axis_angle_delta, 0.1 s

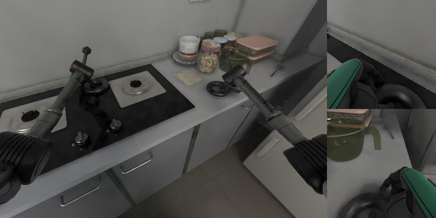R 753 -328 6, 52 13 -84, 27 -96 2, 30, tips 17 16 124, 15 78 125, 6 44 75, -10 40 66, -21 39 60. L 758 396 14, 55 -4 -84, -9 -100 -1, 30, tips 16 -15 124, 15 -78 126, 6 -43 75, -10 -40 66, -21 -39 60. Base. Head 0 35. Camera 168 0 433, 70 0 -71, 0 -100 0

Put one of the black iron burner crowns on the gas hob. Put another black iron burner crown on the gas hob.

right position: 0.1 0.0 -0.4; rotation: -0.51 0.84 -0.18 0.3; gripper: 3.1; thumb: -0.4 -0.1 0.0; index: 0.0 0.1 0.0; middle: 0.0 0.0 0.0; ring: 0.0 0.0 0.1; little: 0.0 0.0 0.1
left position: 0.1 0.0 -0.3; rotation: 0.06 0.99 -0.12 0.2; gripper: 3.1; thumb: -0.1 0.1 0.0; index: -0.1 -0.1 -0.1; ring: 0.0 0.0 0.0; little: 0.0 0.0 0.1
base: 0.0 0.0 0.0
head: 0.0 -0.1
